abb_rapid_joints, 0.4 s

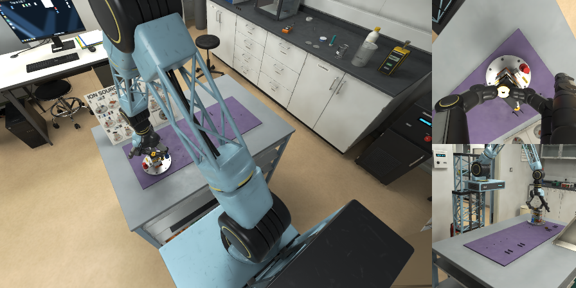R joints -8 35 1 119 -1 26 -34, 613 89 125, -1 0 -100, 72 69 0, 18, tips 0 -23 158, 30 108 170, 0 19 159, -30 104 172. Torso joints 630. Base. Camera 0 159 914, 49 -36 -80, -59 -81 0
MoveAbsJ [-8.1,34.7,1.2,119.2,-1.4,26.4,-33.5], vmax, fine, tool0;
g_MoveTo 18.4;
Set_thumb [0.0,-23.0,157.7];
Set_index [30.3,108.4,170.0];
Set_middle [0.0,18.7,159.3];
Set_ring [-30.3,103.8,171.9];
Set_torso [630.4];
Set_base [0.0,0.0,0.0];

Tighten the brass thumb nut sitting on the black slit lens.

MoveAbsJ [-15.3,34.8,-7.4,119.3,9.4,26.9,-13.2], vmax, fine, tool0;
g_MoveTo 18.2;
Set_thumb [0.0,-24.1,157.9];
Set_index [30.3,107.9,170.3];
Set_middle [0.0,18.9,158.4];
Set_ring [-30.3,104.6,171.5];
Set_torso [629.6];
